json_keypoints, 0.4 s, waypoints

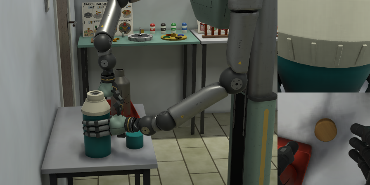R 488 -146 100, 0 0 -100, 95 31 0, 81, tips 0 -50 145, 23 49 147, 0 49 147, -23 49 146. L 580 2 125, 80 -60 -9, -60 -80 0, 92, tips 0 56 145, 23 -54 147, 0 -54 146, -23 -55 146. Base. Camera 838 1660 801, -25 -92 -31, -96 26 -2
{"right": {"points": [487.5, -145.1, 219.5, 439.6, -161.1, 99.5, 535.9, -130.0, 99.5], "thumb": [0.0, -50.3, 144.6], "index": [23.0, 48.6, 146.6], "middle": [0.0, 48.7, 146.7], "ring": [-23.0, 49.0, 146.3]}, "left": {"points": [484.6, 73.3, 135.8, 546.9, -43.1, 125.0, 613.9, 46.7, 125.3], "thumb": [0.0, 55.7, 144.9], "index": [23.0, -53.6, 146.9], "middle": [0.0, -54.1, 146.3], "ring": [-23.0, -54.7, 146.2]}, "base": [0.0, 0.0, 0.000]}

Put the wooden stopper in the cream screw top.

{"right": {"points": [488.2, -144.4, 213.4, 441.2, -159.5, 93.5, 535.0, -129.3, 93.4], "thumb": [0.0, -48.3, 144.6], "index": [23.0, 46.6, 146.6], "middle": [0.0, 46.7, 146.7], "ring": [-23.0, 47.0, 146.3]}, "left": {"points": [484.7, 73.1, 136.3, 551.5, -37.2, 125.5, 609.4, 40.3, 125.4], "thumb": [0.0, 24.8, 143.5], "index": [23.0, -36.9, 147.8], "middle": [0.0, -37.0, 146.6], "ring": [-23.0, -35.7, 146.6]}}
